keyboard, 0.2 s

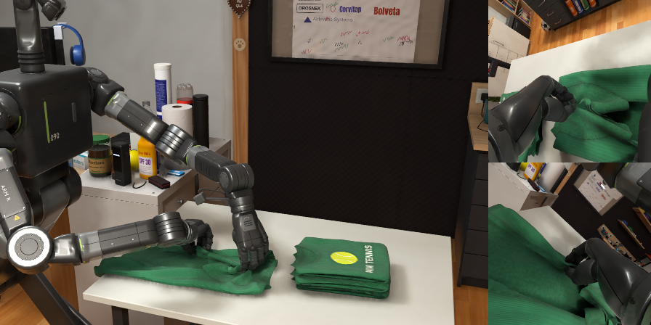R -136 703 1329, 15 93 34, 24 -37 90, 0, tips 15 45 122, 23 56 126, 4 55 125, -13 51 122, -28 53 109. L 2 691 1235, 1 97 24, -33 -23 92, 0, tips 16 -45 122, 22 -56 127, 4 -53 125, -13 -49 122, -28 -51 109. Base. Camera 1531, 0 32 95, 100 0 0

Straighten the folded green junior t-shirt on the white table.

R> s1 z6 thumb -2 -18 7 index 1 11 3 middle 0 6 2 ring 0 5 0 little 0 3 0 L> z5 thumb -2 19 6 index 0 -13 4 middle 0 -8 3 ring 0 -6 0 little 0 -6 0
